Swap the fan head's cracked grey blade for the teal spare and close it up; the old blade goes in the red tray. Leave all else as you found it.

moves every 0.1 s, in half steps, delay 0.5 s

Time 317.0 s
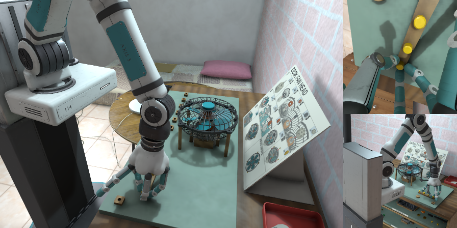C531 R482632363482597487564502423013t500487647i612464630m509512647r491512647l387463629e446487403

Rt500510495m495494497r504494497l504501503
Rt500511494i499500501m495493496r505493496l503501503
Rt500512494m495492496l499500499
Ri504499496l495498495
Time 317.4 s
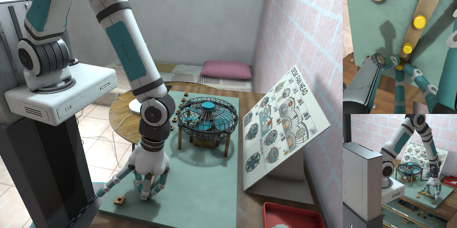C531 R482632363482597487564502423010t500487647i610464632m508511646r492511646l390464631e446487403

Ri506498494
hold
Ri503499497
Ri502500499
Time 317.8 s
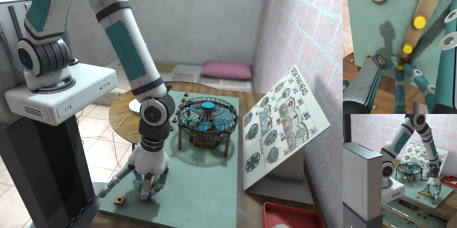C531 R482632363482598487564502423010t500488647i607465634m508511647r492510647l393465634e445487403

hold
hold
hold
hold
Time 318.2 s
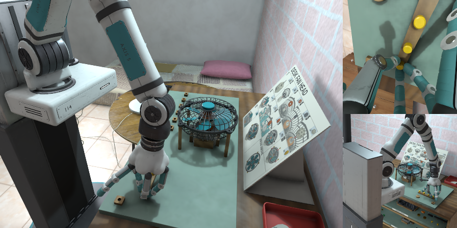C531 R482632363482598487564502423010t500488648i609465633m508511647r492510647l388463629e445487404

R499486499
R501468504500496500500
R511456533501482499500
R524452565503464497500
R532450587506454497500
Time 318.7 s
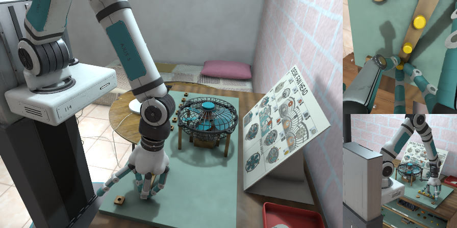C531 R482632363482597487564502423010t500488648i610465632m508511647r492510647l388463629e445487404

R535448595507450496500
R535450595506446497500
R535450595506446497500
R538450595506446497500
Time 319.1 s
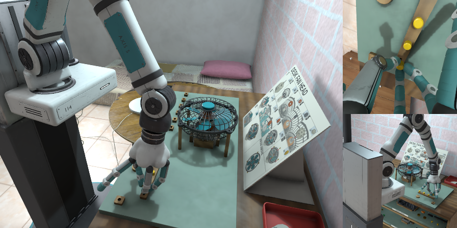C531 R484625368484598486572502430010t500488647i610465632m508511647r492511647l388463629e441482411

R538450595503446497500
R536450597503448497500
R536448597503448497500
R536448594500446497500
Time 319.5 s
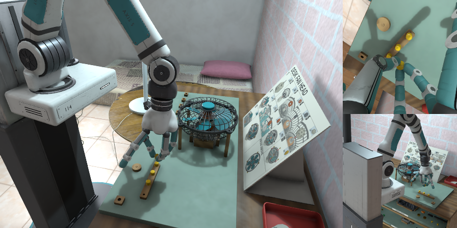C531 R493614389492598485593502464010t500488647i610465632m508511647r492511647l388463629e433475423

R536450594500446497500
R536450594499448499500
R538450595497448497500
R536460597494446497500
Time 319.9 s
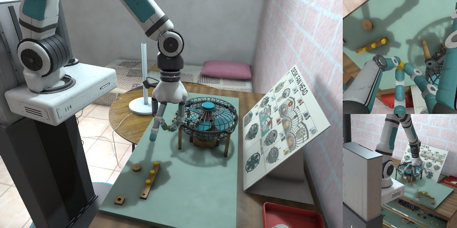C531 R501603411500599485600501504010t500488647i610465632m508511647r492511647l388463629e426472431

R535476595494446497500
R530522578496456498500
R521564553496470498500
R510572526499484499500
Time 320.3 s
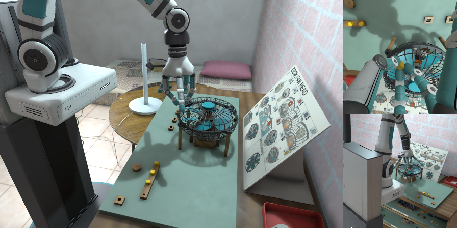C531 R510592432508598484590500544010t500488647i610465632m508511647r492511647l388463629e422471436

R500554506
R497528497
hold
hold
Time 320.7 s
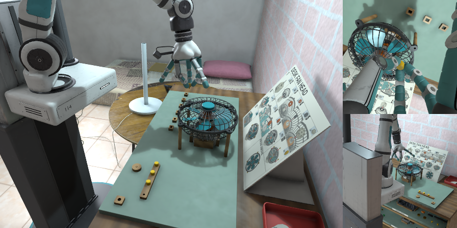C531 R518592451515598484568502573010t500488647i610465632m508511647r492511647l388463629e429473441

R494508505
R489516512
R491516508
R496506501
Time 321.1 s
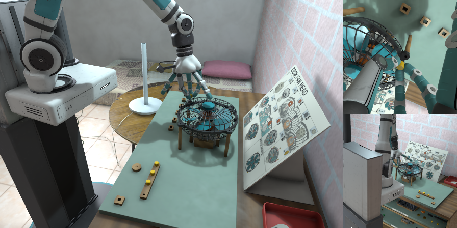C531 R519602453516597484565502576010t500489647i610465632m508511647r492511647l388463629e434475443

R497502497
R499502499
R499504499
R500506497
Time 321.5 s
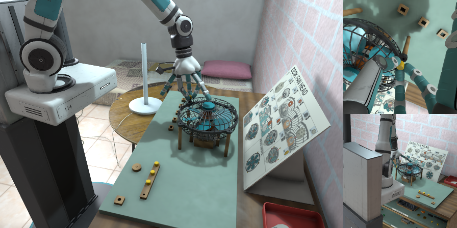C531 R518605455516597484565501576010t500489647i610465632m508511647r492511647l388463629e435476444

R499506496
R499506496
hold
hold
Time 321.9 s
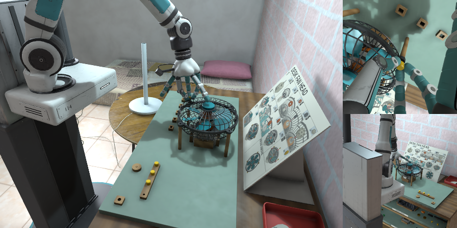C531 R518606455516597484565501576010t500489647i610465632m508511647r492511647l388463629e435476444

R500508497
R502512496
R502516496
R499518496
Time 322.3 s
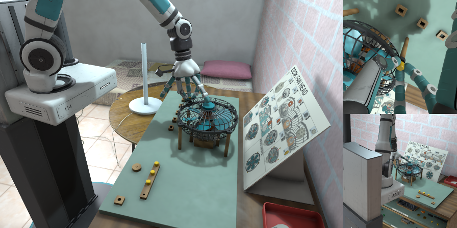C531 R518606455516597484565501576009t500489647i610465632m508511647r492511647l388463629e436476444

R499518496
R499520496
R500522494
R500526494
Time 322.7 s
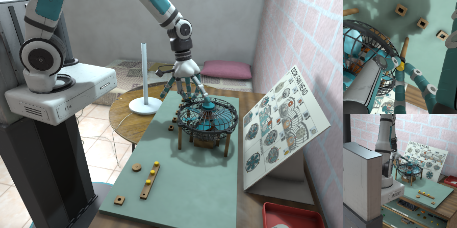C531 R518607455516597484565501576009t500489647i610465632m508511647r492511647l388463629e436477444

hold
hold
R500514497
R499504499
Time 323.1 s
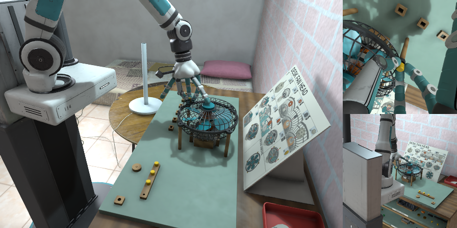C531 R518608455517597484565501576009t500490646i610465632m508511647r492511647l388463629e437477444

R499502499
hold
hold
R497500497
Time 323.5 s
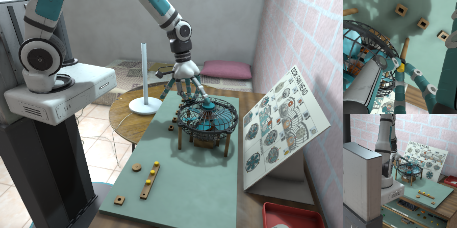C531 R518608455517597484565501576010t500490646i610465632m508512647r492511647l388463629e437477444

R497498497
hold
hold
Rt500505498m497495498r503496498
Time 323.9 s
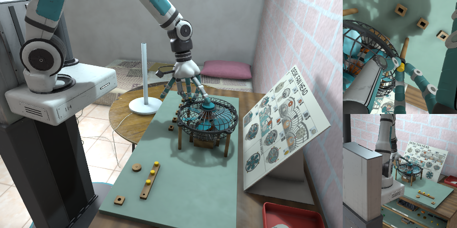C531 R518607455516597484565501576010t500490646i610465632m508512648r492511647l388463629e436477444

Rt500500499m499500500r500499500
Rt500499500m500501500r500501500
Rr500501500
Rt500499500m501501500r499501500
Rm501501499r499501499
Rt500496499m502503499r498503499
Rr498502499
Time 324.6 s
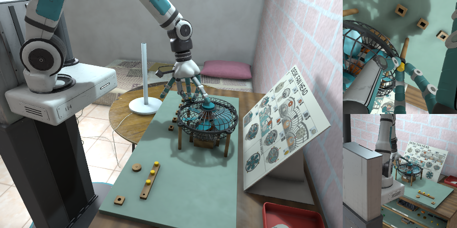C531 R518607455516597484565501576012t500489647i610465632m509512648r491512648l388463629e436476444

Rm501502500r499501500
Rm500499500r500499500
Rt500499501i501499499m499498500r501499500
Ri502499498l499500500
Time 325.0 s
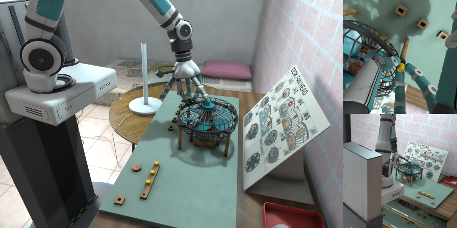C531 R518607455516597484565501576015t500488647i610465632m510514648r490514647l388463629e436477444

Rr501499500
Rm499498499
hold
hold
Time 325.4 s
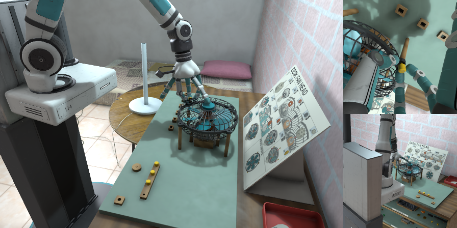C531 R518607455516597484565501576019t500484646i610465632m511515647r489515647l388463629e436477444

R499494499m499498499
R497492500
R497492500m499499499
R497494500
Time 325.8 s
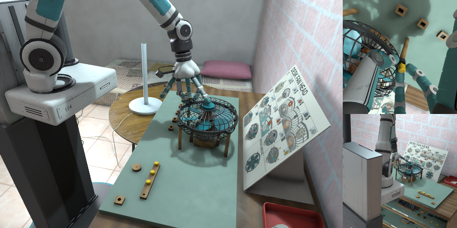C531 R518607455516597484565501576019t500484647i612464630m511515648r490514647l387463629e436477444

hold
hold
hold
Rt500504500m498498501r503496500
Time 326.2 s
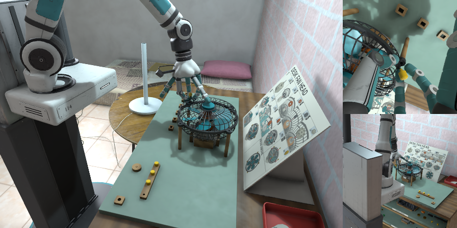C531 R518607455516597484565501576017t500484647i612464630m510513647r490514647l387463629e436476444

Rt500505500m498497501r504495500
Rt500503500m497496500
Rt500503498i499500501m498498498r502496497l501500501
Rt500504496i495501504m498497496r503495495l504501504
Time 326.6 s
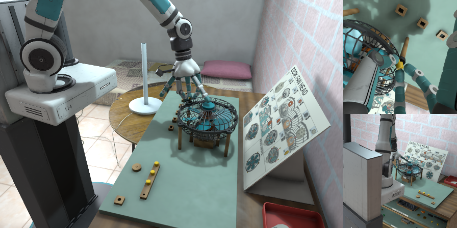C531 R518606455516597484565501576017t500484647i612464630m509513646r490514647l387463629e435476444

Ri494502505r503496496l506502505
Ri494502505m498498498r503497497l506502505
Ri494502505l505502504
Rt500504498i494502505l506502505
